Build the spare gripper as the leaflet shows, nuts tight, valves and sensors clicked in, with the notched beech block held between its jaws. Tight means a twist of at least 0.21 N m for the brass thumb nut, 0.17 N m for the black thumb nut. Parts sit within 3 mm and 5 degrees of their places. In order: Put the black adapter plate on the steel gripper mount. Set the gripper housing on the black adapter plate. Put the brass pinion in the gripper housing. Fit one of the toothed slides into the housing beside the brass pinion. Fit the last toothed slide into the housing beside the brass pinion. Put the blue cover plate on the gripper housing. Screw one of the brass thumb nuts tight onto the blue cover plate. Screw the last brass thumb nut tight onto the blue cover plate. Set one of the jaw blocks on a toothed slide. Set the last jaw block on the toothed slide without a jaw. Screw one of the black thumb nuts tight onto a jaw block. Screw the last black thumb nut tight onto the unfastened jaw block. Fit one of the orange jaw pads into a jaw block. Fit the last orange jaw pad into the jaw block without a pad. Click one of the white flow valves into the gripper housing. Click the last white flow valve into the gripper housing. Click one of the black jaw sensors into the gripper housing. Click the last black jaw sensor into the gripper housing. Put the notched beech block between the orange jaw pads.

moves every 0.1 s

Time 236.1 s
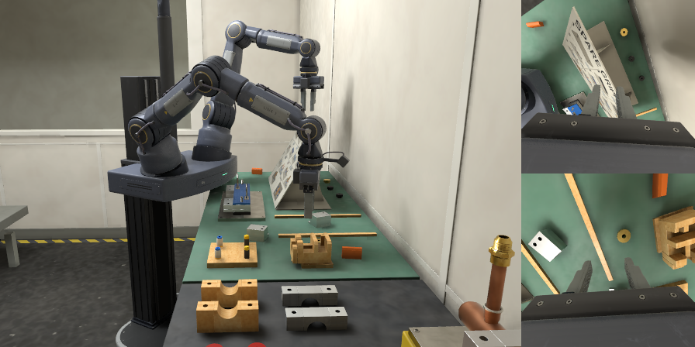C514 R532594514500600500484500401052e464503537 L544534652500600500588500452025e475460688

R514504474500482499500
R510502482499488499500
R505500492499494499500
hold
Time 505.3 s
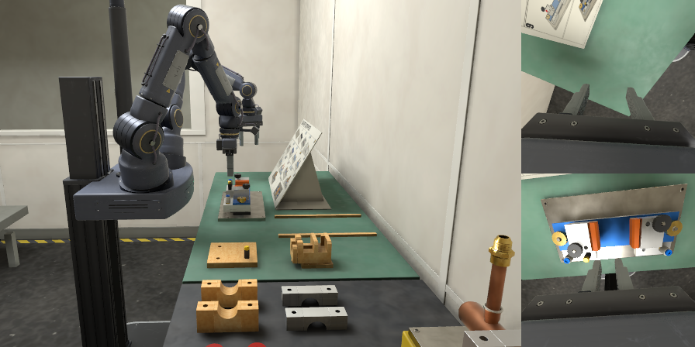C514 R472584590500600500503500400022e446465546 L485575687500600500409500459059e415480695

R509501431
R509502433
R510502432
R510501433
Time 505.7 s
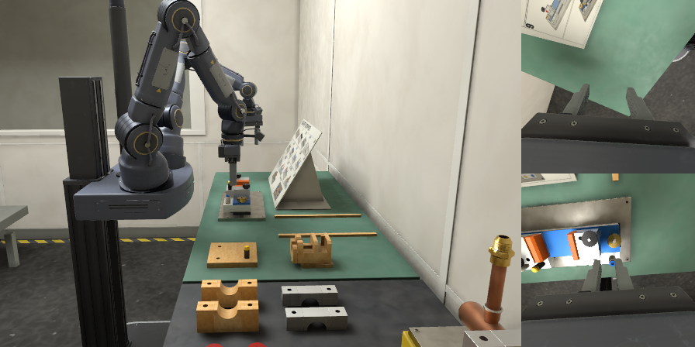C514 R476585562500600501503501400022e443464528 L485575687500600500409500459059e415480695

R509502432
R509502432
R510502431
R510501432
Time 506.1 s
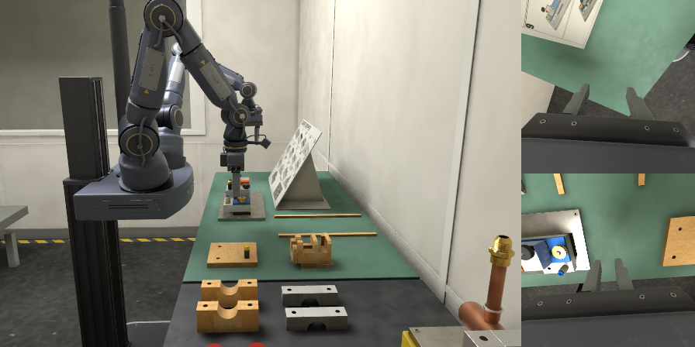C514 R480586538500600501504501400022e438464515 L485575687500600500409500459059e415480695

R510501433
R510501432
R510502433499500500515
R510502433
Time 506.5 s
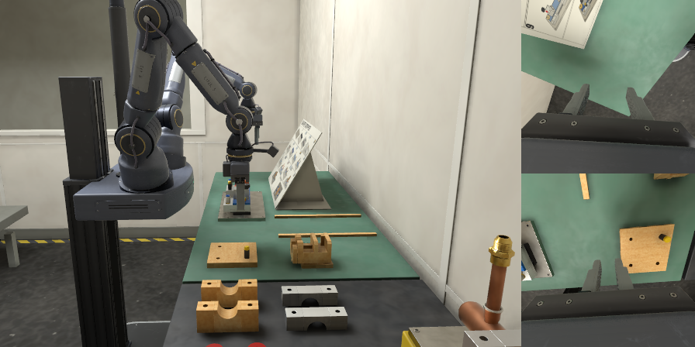C514 R484587507500600500503500400022e436466508 L485574687500600500409500459059e415480695

R510502436
R508501444
R506502453
R504505469
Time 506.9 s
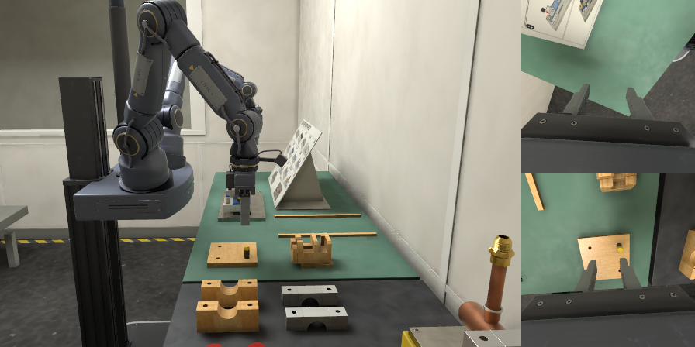C514 R488588483500600500503500400037e440470501 L485574687500600500409500459059e415480695

R502508482
R501507493
hold
R499500500
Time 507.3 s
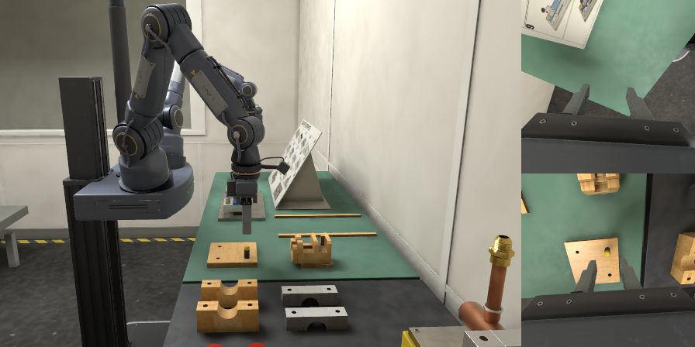C514 R489590479500600500503500400037e442472499 L485574687500600500409500459059e415480695

hold
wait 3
R499499501
hold
hold
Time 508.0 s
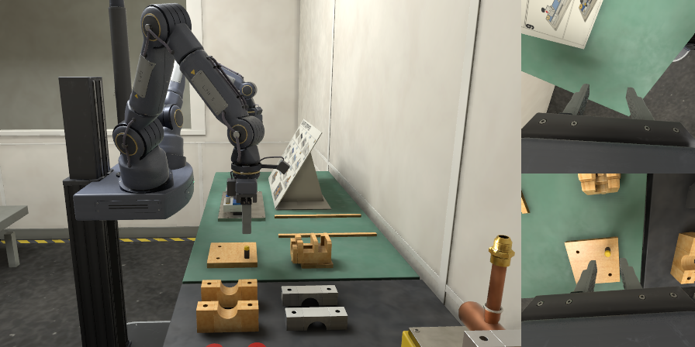C514 R489590479500600500503500400037e442472500 L485574687500600500409500459059e415480695

hold
R499512500
R499524500
R499531501
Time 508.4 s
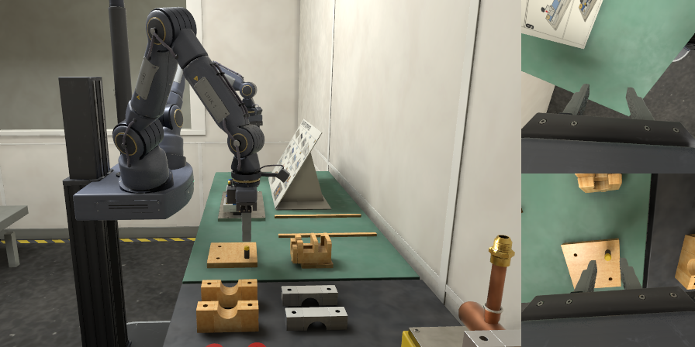C514 R489597479500600500503500400037e445474499 L485574687500600500409500459059e415480695

R499529500
R499525500
R499520500
R499510500
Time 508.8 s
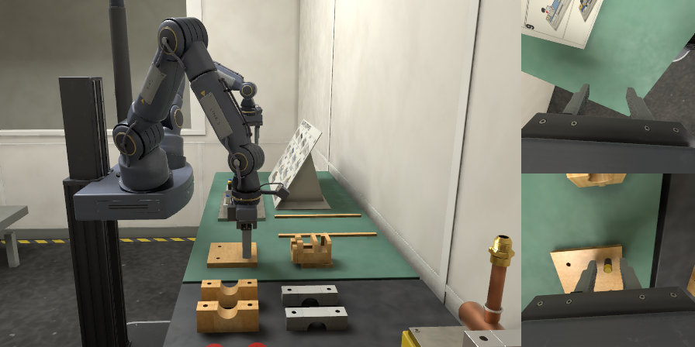C514 R489606479500600500503500400037e452480496 L485574687500600500409500459059e415480695

R499503500
hold
hold
R499499500500500499463
hold
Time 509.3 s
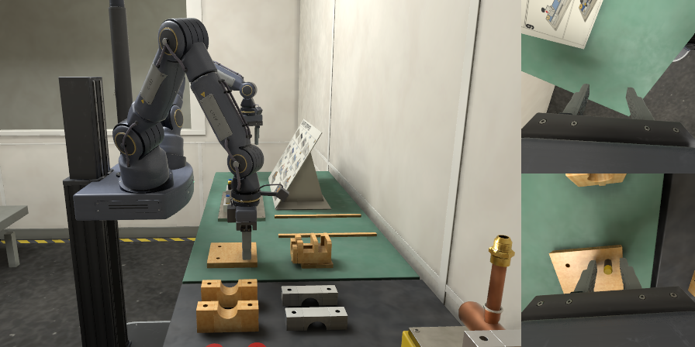C514 R489607479500600500503500400037e452480496 L485574687500600500409500459059e415480695

hold
hold
hold
hold
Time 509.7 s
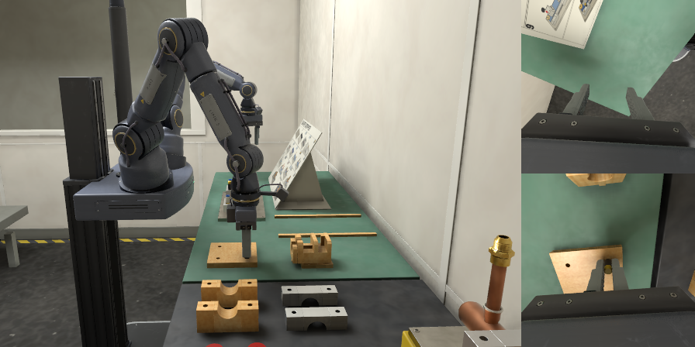C514 R489607479501600500503500400012e452480495 L485574687500600500409500459059e415480695

hold
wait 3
R499488500
R499475501
R499459503
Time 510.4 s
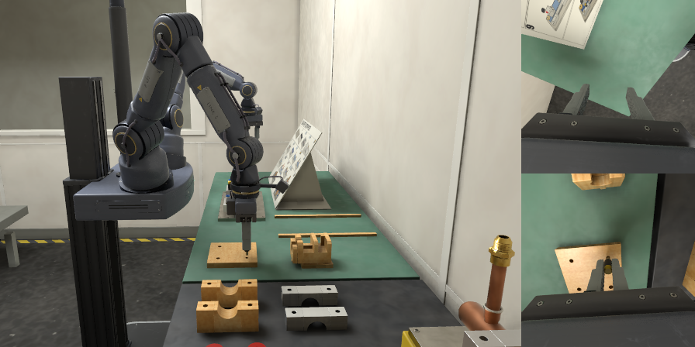C514 R489600479501600500503500400012e449477497 L485574687500600500409500459059e415480695

R497451509
R494455526
R490468544
R488483558
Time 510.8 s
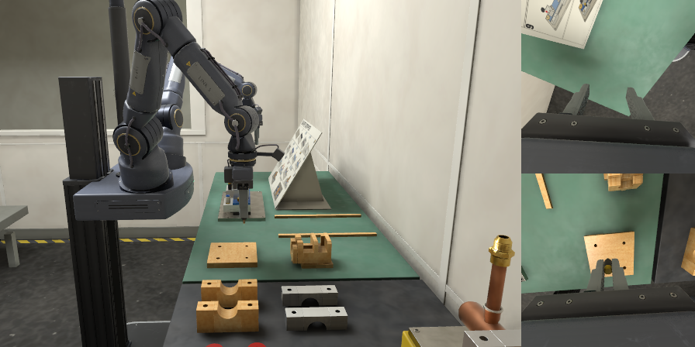C514 R486584492501600499503499400012e436468504 L485574687500600500409500459059e415480695

R487494561501500501500
R487499563
R487500564
R486500564
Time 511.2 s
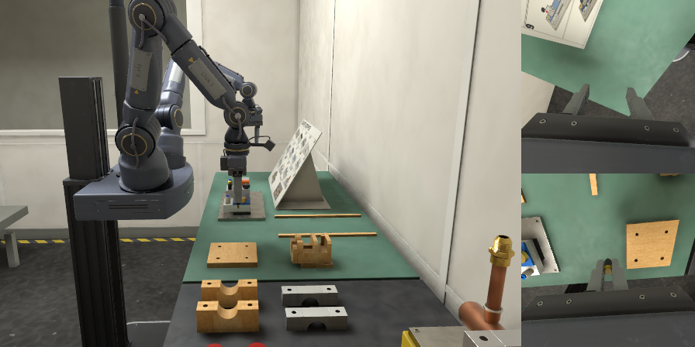C514 R481584518500600500503500400012e432464509 L485574687500600500409500459059e415480695

R486500563
R487500563
R487499564
R487499563
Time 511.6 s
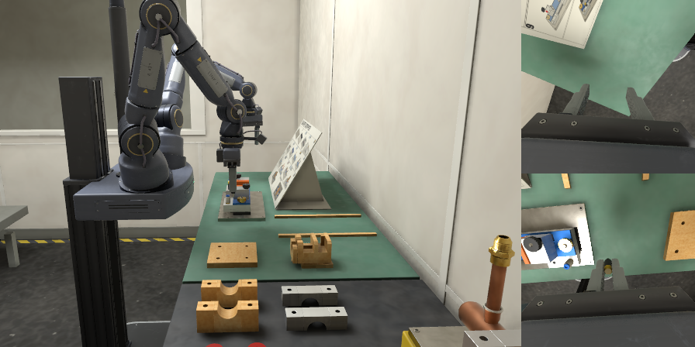C514 R476583544500600499504499400012e435463516 L485575687500600500409500459059e415480695

R487500562
R487502561
R488505557
R490514544
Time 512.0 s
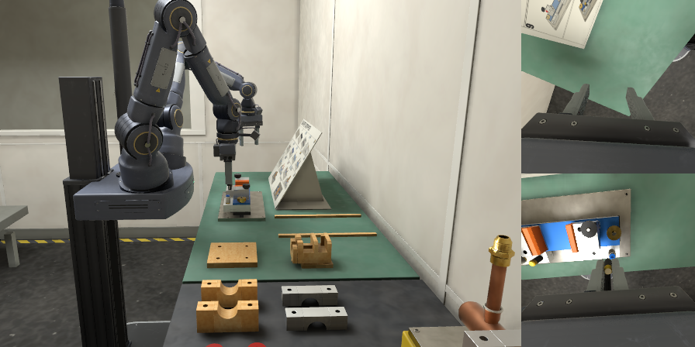C514 R472584565500600499504499400012e442463529 L485575687500600500409500459059e415480695

R493522529
R497524514
R499518504
R500510499
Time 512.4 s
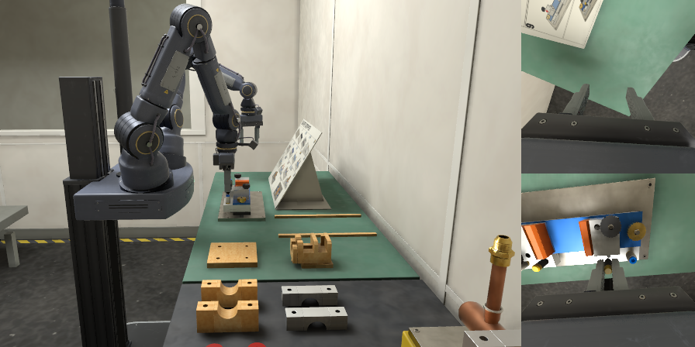C514 R470593573500600500503500400012e450466541 L485575687500600500409500459059e415480695

hold
R499500499
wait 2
R499501499
R499502499
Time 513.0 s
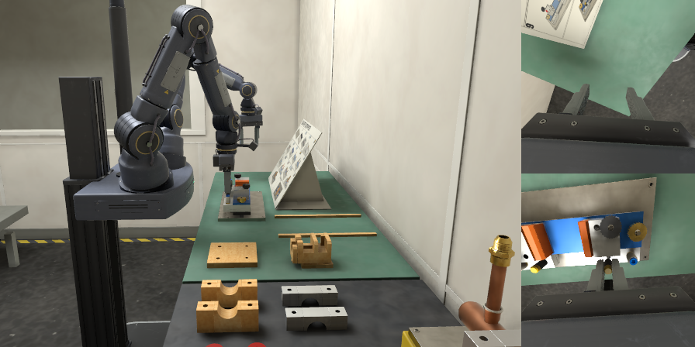C514 R470594573500600500503500400012e450467541 L485575687500600500409500459059e415480695

R499503499
R499504499
R499505499
R500505499
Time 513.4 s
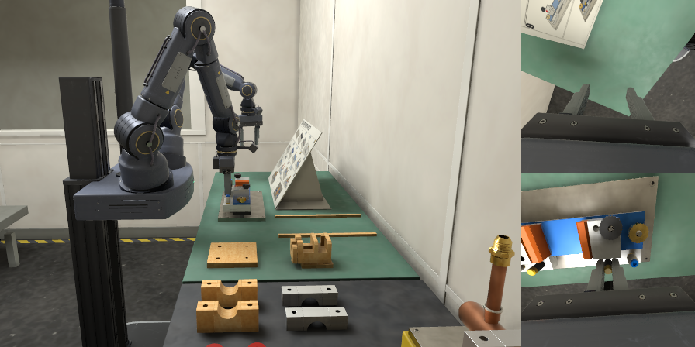C514 R470596573500600500503500400012e452468543 L485575687500600500409500459059e415480695

R499505499
R499499499
hold
hold
